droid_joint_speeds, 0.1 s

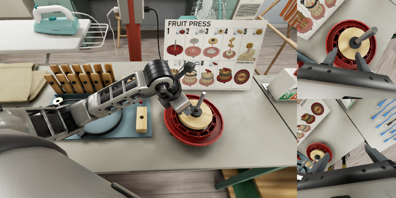R joints 108 35 -104 62 -76 94 -155, 561 -273 301, 0 0 -100, 0 -100 0, 110. L joints 27 24 -42 118 -148 88 15, 429 54 113, 39 -32 -86, -63 -78 1, 56. Torso joints 460. Base. Head 26 52. Camera 108 33 527, 56 27 -78, 43 -90 0

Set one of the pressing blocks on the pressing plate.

[0.01, -0.01, 0.00, 0.00, 0.00, 0.01, 0.00, 0.00, 0.28, 0.29, -0.30, 0.14, 0.13, 0.64, 1.47, 0.49, -0.003, 0.000, 0.000, 0.00, 0.00, 0.00]
